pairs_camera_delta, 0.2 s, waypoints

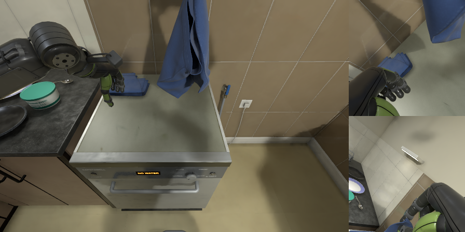R 42 -326 328, -50 37 78, -71 -69 -12, 0, tips 15 38 123, 17 53 124, 7 45 63, -10 43 56, -22 42 51. L -191 -67 504, 0 70 71, -17 70 -69, 57, tips 15 -11 125, 21 -83 125, 4 -83 125, -12 -83 122, -27 -85 109. Base. Head 0 46. Camera 528, 0 -69 -72

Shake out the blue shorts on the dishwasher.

R: position x=+0 y=+0 z=+0 thumb thumb_x=+5 thumb_y=+35 thumb_z=-19 index index_x=+7 index_y=-32 index_z=-20 middle middle_x=+0 middle_y=+0 middle_z=+0 ring ring_x=+0 ring_y=+0 ring_z=+0 little little_x=+0 little_y=+0 little_z=+0 | L: position x=+0 y=+0 z=+0 grip=+1 thumb thumb_x=+0 thumb_y=+0 thumb_z=+0 index index_x=+0 index_y=+0 index_z=+0 middle middle_x=+0 middle_y=+0 middle_z=+0 ring ring_x=+0 ring_y=+0 ring_z=+0
